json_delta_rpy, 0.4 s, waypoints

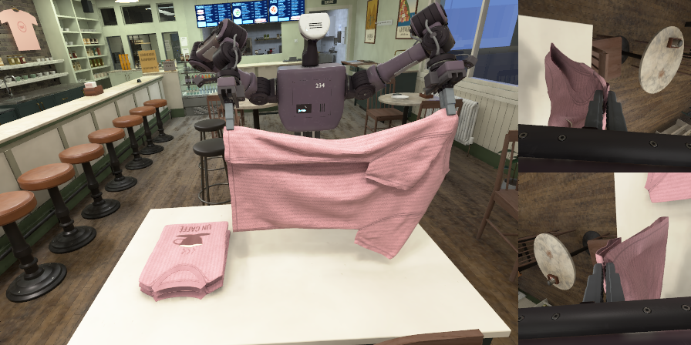R 630 -274 532, 54 4 -84, -84 -6 -55, 3. L 592 324 533, 55 4 -84, 83 6 55, 4. Base. Camera 1416 -132 752, -90 -8 -42, -6 100 -7

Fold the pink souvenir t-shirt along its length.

{"right": {"position": {"x": 22.7, "y": -3.6, "z": -1.6}, "rotation": {"roll": 0.2, "pitch": -2.2, "yaw": 0.1}, "grip": 0.01}, "left": {"position": {"x": 22.0, "y": 8.4, "z": -2.5}, "rotation": {"roll": 0.1, "pitch": -2.0, "yaw": 0.0}, "grip": 0.01}, "base": {"forward": 0.0, "left": -0.1, "turn_left": 0.0}}
